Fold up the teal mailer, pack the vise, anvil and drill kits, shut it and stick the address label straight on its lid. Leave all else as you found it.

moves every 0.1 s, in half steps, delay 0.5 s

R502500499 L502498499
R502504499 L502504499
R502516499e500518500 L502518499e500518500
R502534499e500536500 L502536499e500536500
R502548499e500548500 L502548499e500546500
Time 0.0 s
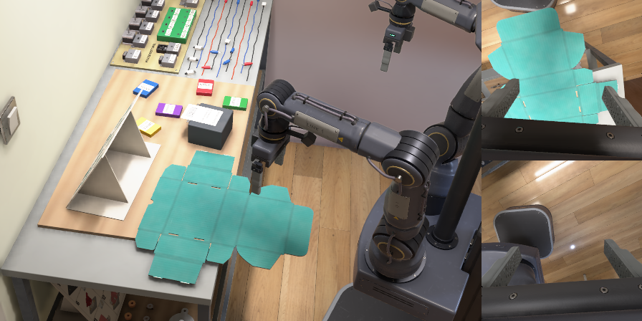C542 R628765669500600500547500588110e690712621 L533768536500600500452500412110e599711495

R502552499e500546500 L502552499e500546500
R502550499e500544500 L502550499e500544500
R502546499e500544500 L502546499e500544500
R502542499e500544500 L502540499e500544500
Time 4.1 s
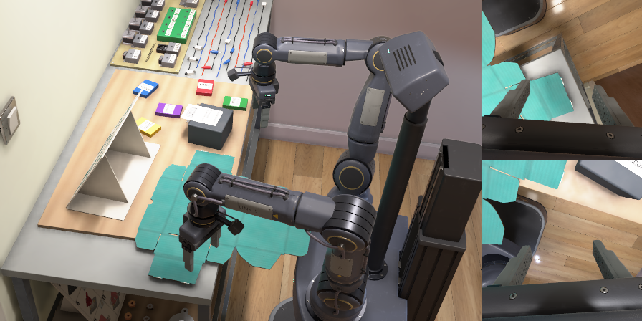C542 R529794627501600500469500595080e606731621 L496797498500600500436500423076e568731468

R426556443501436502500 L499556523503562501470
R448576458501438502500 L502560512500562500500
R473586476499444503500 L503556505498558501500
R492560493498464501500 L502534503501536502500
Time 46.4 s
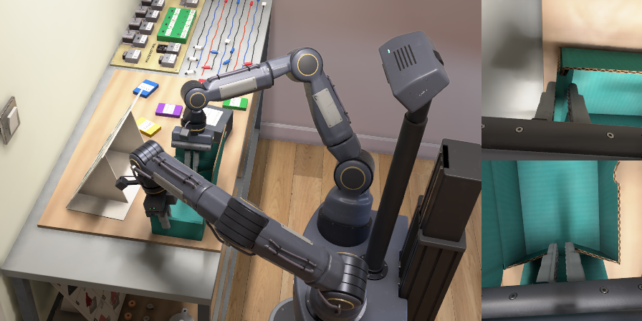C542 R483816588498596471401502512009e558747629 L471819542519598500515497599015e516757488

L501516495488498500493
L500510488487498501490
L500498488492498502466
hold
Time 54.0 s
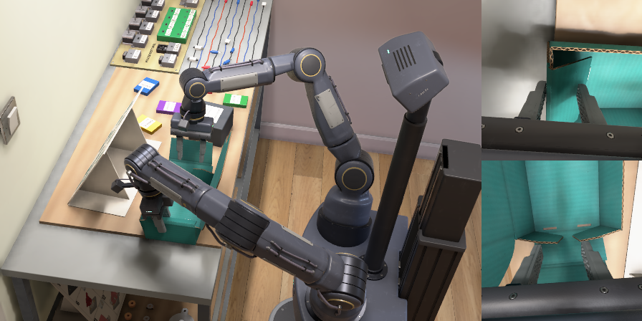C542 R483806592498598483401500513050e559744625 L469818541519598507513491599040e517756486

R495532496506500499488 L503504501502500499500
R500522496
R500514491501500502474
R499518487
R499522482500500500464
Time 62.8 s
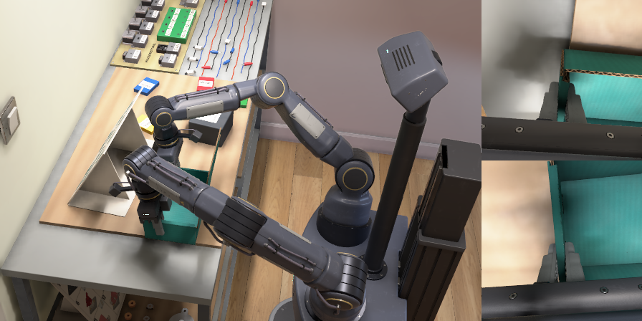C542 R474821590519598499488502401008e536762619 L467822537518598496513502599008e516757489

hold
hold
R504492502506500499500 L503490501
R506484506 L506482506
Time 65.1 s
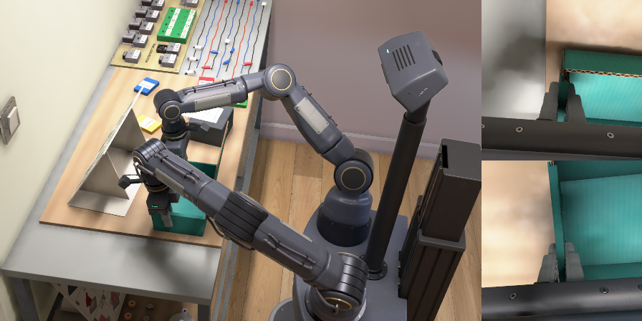C542 R478821597519598499487501401008e541760626 L472822545519598496513502599014e517756492

L512494498486456496500
L517492497481438495529
L520490498476432495500
L521486497473428493500
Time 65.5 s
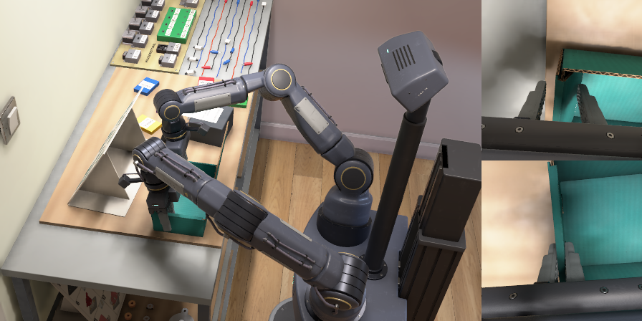C542 R478821597519598499487501401008e541760625 L472822545519598494512504599040e516756493

L523482496472428491500
L523478496470428492500
L520476498468432497500
L514478501469434502500
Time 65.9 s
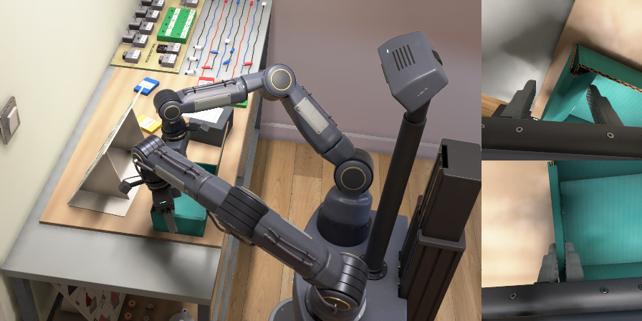C542 R478821597519598499488501401008e540760625 L475820545524597491478515596074e517756496

L508490507473438506500
L504504507477444508500
L501506497483460507500
L500500488489474504500
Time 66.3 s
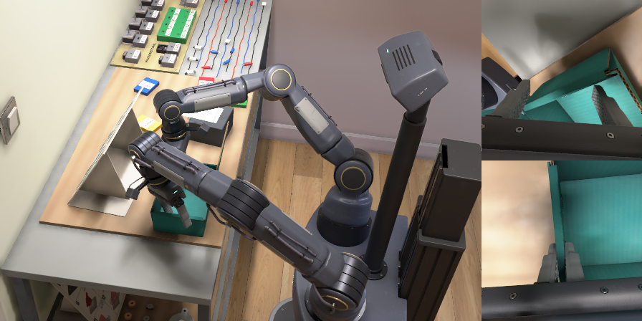C542 R478821597519598499488501401008e540760625 L479817544535593487436534569082e517755500

L500496484
L498500485
L499514487
L499530489
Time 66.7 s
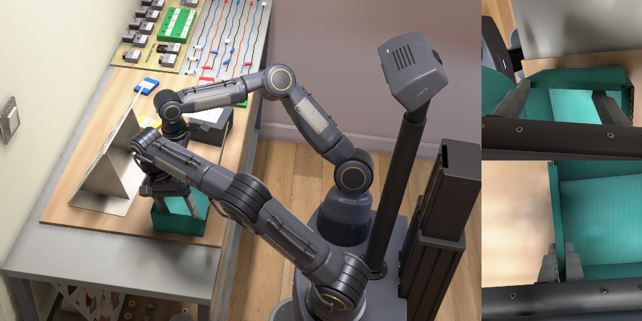C542 R478821597519598499488501401008e540760625 L480815546537592485413540530082e519754505

L499540489
L500542491
L500544491
hold
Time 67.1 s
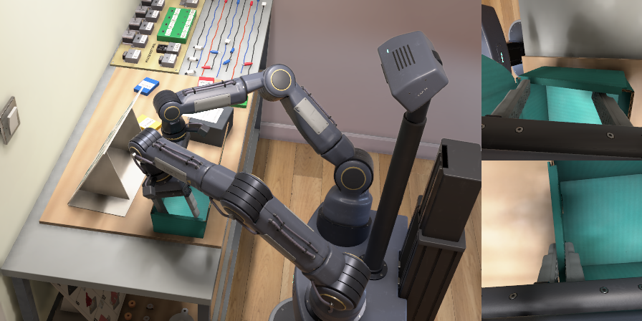C542 R478821596519598498488501401008e540760625 L480815545537592486411540523081e519754504

hold
hold
L499522487
L500506484
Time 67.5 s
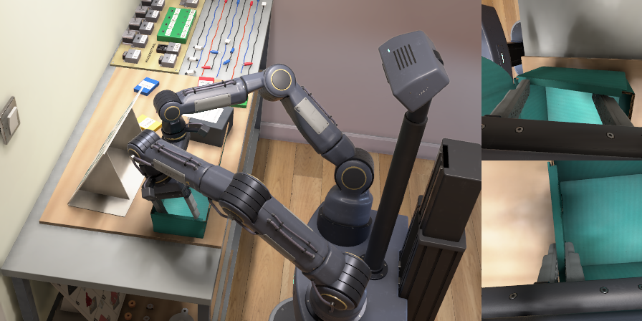C542 R478821596519598498488501401008e540760625 L480816545540591486412542523083e518755505

L499498482
L498494480
hold
hold
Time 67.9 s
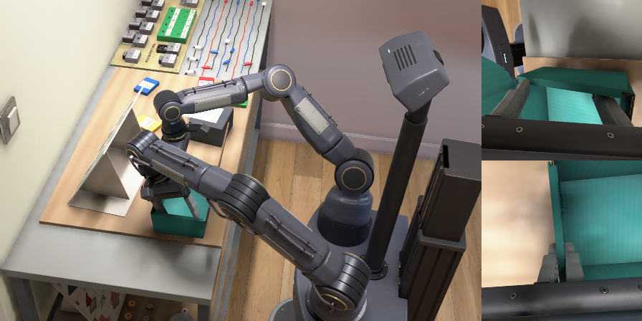C542 R478821596519598498488501401008e540760625 L480817545541590485413544523083e517756506

hold
L497510486
L497522486
L498534488
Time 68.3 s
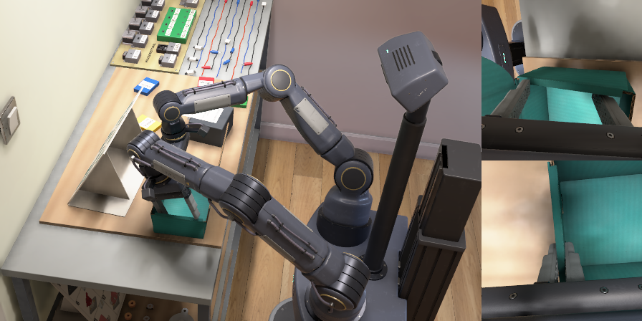C542 R478821595519598498488500401008e540760625 L480816545540591486412542523082e519755504

L499544489
L499546494
L499546498
R500500500500500500500 L500500500501500502500
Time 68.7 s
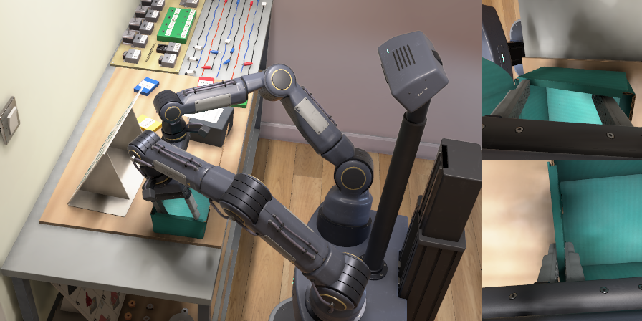C542 R478821595518598498488501401008e540760625 L481816544539591487412541524082e519754504

hold
hold
hold
hold
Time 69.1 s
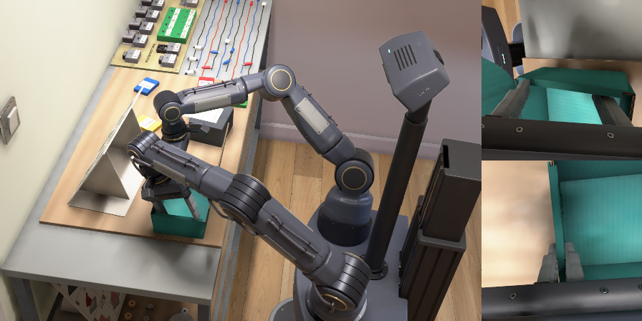C542 R478821595519598498488501401008e540760625 L480816545540590486413543524082e518755505

R503500505509500500500 L501498493499496507500
R504500511515500498510 L500496488499494510500
R503502517517500497509 L500496488498494508500
R504508523
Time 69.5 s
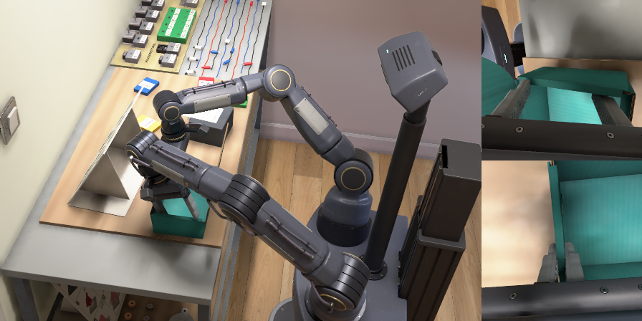C542 R478821595519598498488500401008e540760625 L480816545541590486413543524082e518756505

R505514525513502499500
R504520523 L498498488
R503524514
R503532514
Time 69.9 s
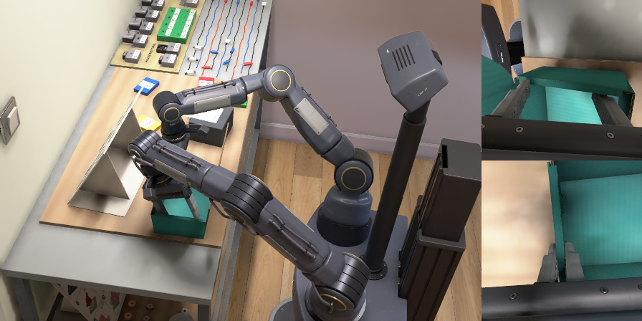C542 R478820595519598501488503401008e540760624 L481816545537592487411539522082e520754504

R503526514
hold
hold
hold
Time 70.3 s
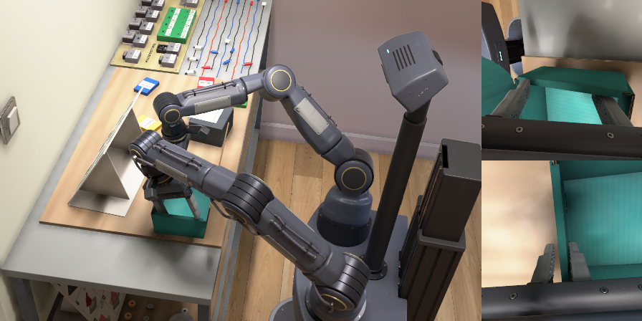C542 R478822596519598503488506401018e540760624 L481816545537592488411539522082e520753503

L499510489
L498522488
L498532488
L498542488
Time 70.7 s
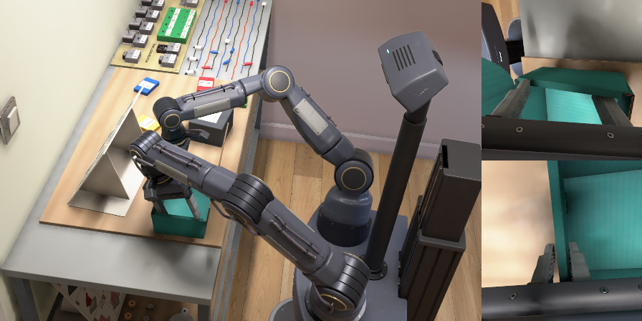C542 R478825596519598504488507401018e539760624 L481816544537592488411539522082e520753503

L498542488
hold
hold
hold
hold
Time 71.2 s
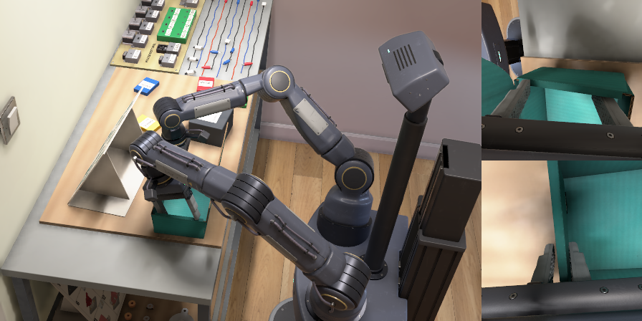C542 R478825596519598504488507401018e539760624 L481816544537592488411539522082e520753503

hold
hold
hold
R502506512 L497532490499500510500
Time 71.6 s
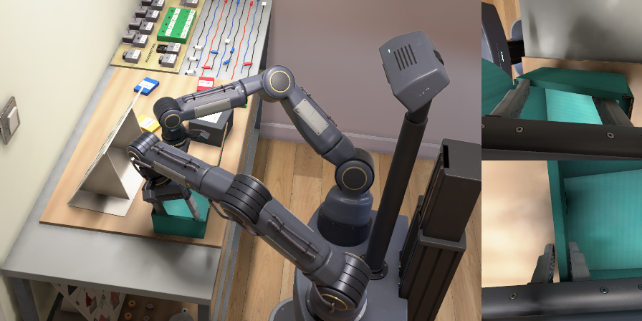C542 R478825596519598504488507401018e539761624 L481817544540591487412542521083e518755504

R501502506502500499500 L499518494499502510500
R502498499499500498504 L501500497502508508500
R502494496497500499500 L501488497510522506500
R502488492497500499515 L500480496518538503500
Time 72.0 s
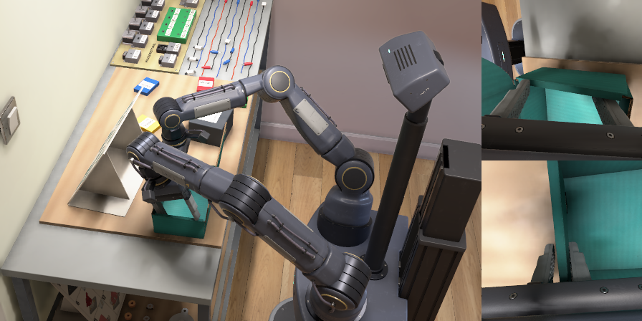C542 R478825596519598504488507401018e539761624 L481817544540591487412542521083e518755504

R502482492498500501500 L501482495522550499500
R501480495 L499494494523558496488
L494510494526564497500
L489520497528566500472
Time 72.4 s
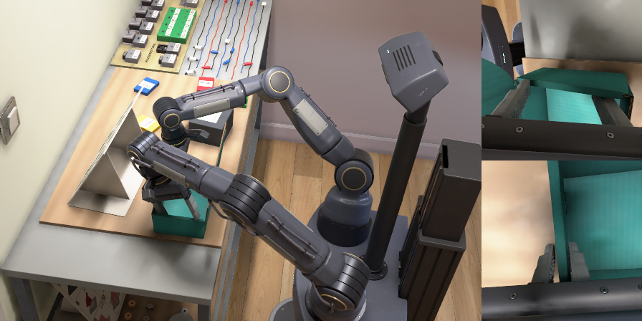C542 R478825596520598503488505401017e539761624 L481817544540591486413542524082e518755504

L487526498528566505500
L486524499526564506460
L486518499525566504471
L486512499524562505470
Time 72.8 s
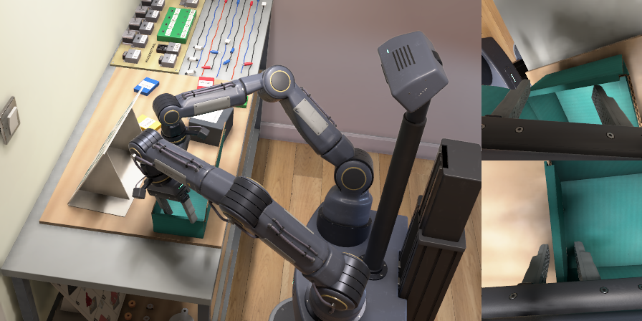C542 R478822595519598502488504401032e540760624 L480814543536592486429537560082e519754501

L493506499520554511500
L498502497519542517500
L502498499519536521500
L501498497516532521476
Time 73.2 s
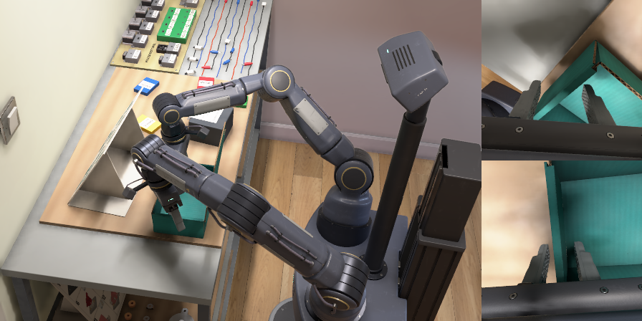C542 R478822595519598502488504401032e540760624 L477819543529595489465521591047e518754497

L502500499510520513500
hold
hold
hold
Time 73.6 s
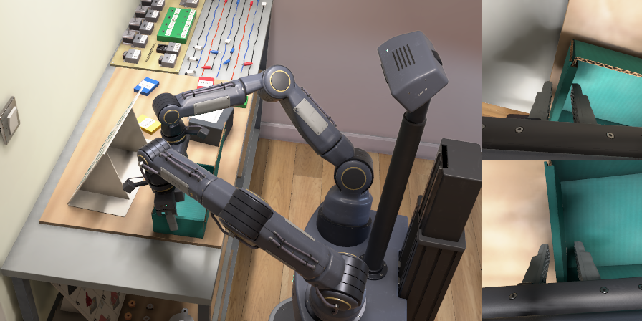C542 R478822595519598502488504401032e540760624 L475821543517598495499505600024e519753491

L502506499
L502508499
hold
hold
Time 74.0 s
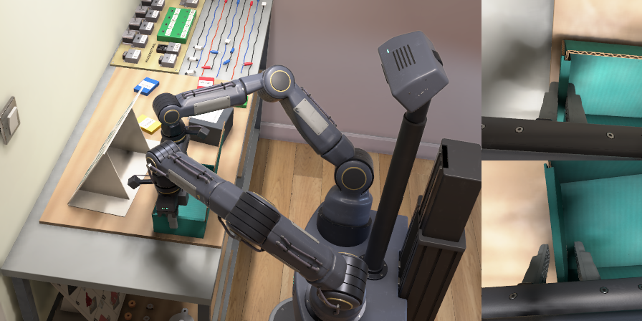C542 R478822595519598502488504401032e540760624 L476820543510600499511500599009e523750486

R504496500503510498508
R506494499507524496520
R510494497512546493500
R514494497517562490540
R519490496521568488530
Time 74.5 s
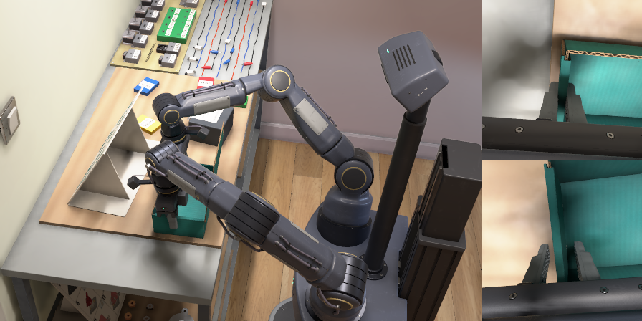C542 R478822595519598502488504401032e540760624 L475820543510599499511500599009e522750486

R523486496523570487500
R524480498527572487500
R524476498529572486500
R518476495529568490500
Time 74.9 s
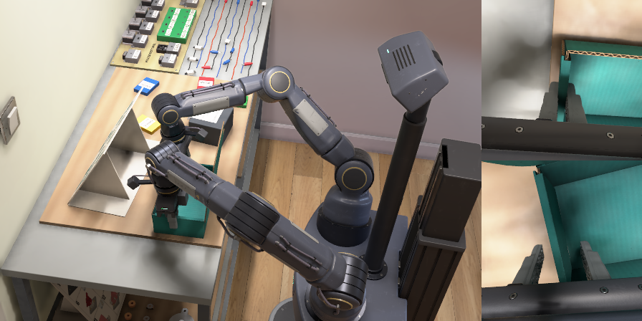C542 R479821595523597503472509405052e539760622 L475820543510599499511500599009e522750486

R512480493529566495500
R507492492527562499500
R504504491523556501500
R502508499517540502500
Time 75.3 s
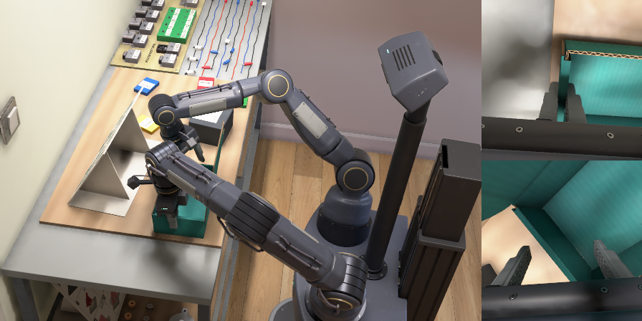C542 R483818594533594505431527433082e538758617 L475820543510599499511500599009e522750486

R503504505511524503500
R503512510
R502522512503504501500 L501508497
R501530511
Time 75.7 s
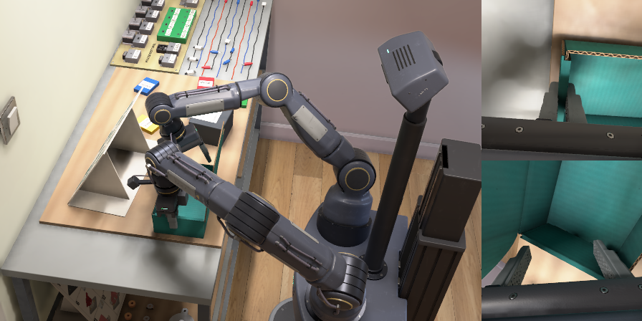C542 R486815593540592506411540478082e537757612 L475820543510599499511500599009e522750486

R501536511
R501536511
hold
R501534511
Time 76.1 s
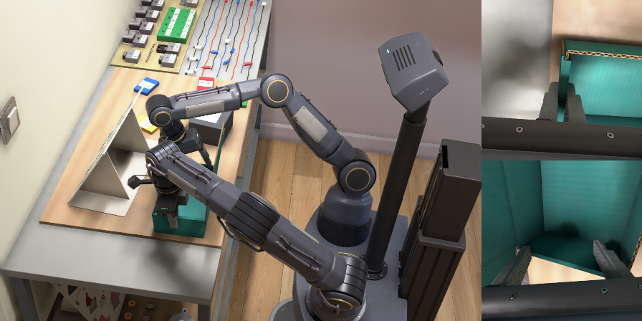C542 R486816592540592505408540500082e538757612 L476820543510599499511500599009e522750486

hold
R500530509
R501516506499498507500
R501500502498492508500
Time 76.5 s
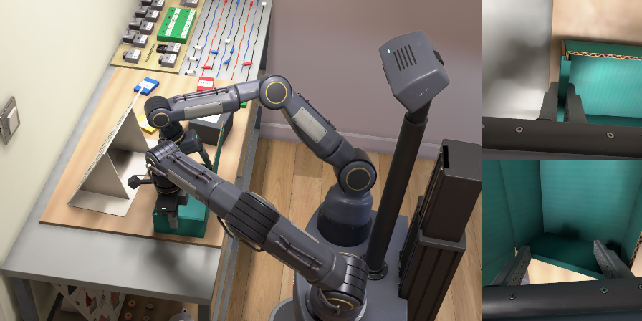C542 R486817592541591505409541500083e536758611 L476820543510599499511500599009e522750487

R501488502491476508500
R499472503482462505500
R495444507471458510500
R492426518467466514500
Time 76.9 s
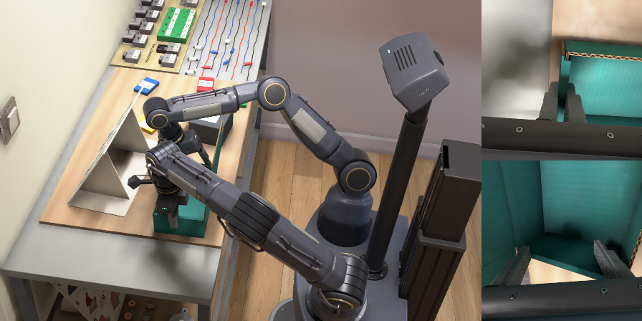C542 R486817592543590505410543500083e536759611 L476820543510599499511499599009e522751487

R500440564478486522500
R510472607493508525500
R516488633501520527500
R517492635501524527500
